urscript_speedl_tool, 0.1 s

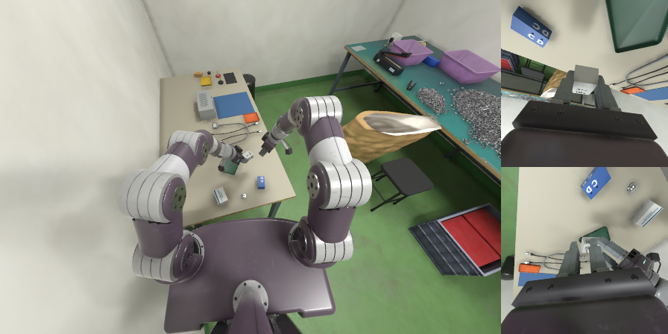R 66 685 509, -34 94 9, -53 -11 -84, 22. L -38 756 520, 46 81 35, -62 0 79, 39. Camera 892, 0 85 52, 100 0 0

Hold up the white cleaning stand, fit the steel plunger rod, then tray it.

speedl(in_tool([-0.108, 0.000, 0.072, -0.01, -0.19, -0.57]), a=5) # right
rq_move(196) # right
speedl(in_tool([0.025, -0.038, -0.025, 0.15, -0.05, 0.09]), a=5) # left
rq_move(175) # left
